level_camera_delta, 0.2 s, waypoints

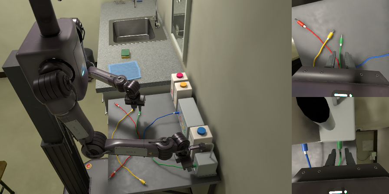R 159 995 594, 25 97 3, 14 0 -99, 26. L -98 970 971, 4 98 22, 98 0 -17, 26. Base. Camera 1057, -3 67 74, 100 5 0

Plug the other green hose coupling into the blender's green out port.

R496493499500501500500 L503520505500500500500 B500500500
